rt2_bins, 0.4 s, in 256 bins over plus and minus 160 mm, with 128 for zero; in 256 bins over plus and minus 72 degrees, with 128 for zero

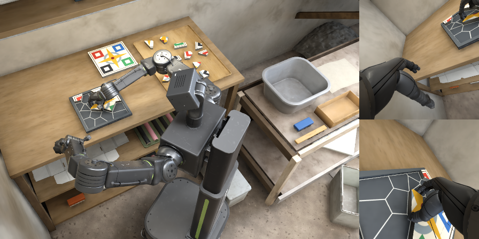R 608 -48 31, 0 -1 -100, 100 -5 0, 50, tips 12 6 105, 20 68 105, 6 69 105, -8 36 47, -18 35 43. L 519 270 110, 0 -1 -100, -98 18 0, 79, tips 13 7 104, 20 -85 106, 5 -85 105, -8 -34 55, -18 -33 50. Base. Camera -242 790 1492, 25 -54 -80, -87 -48 6

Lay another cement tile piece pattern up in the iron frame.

0 128 128 127 128 128 129 177 129 128 128 128 128 128 128 128 128 128 128 128 128 128 128 128 128 128 128 128 128 5 128 128 128 128 128 128 128 128 128 128 128 128 128 128 128 128 128 128
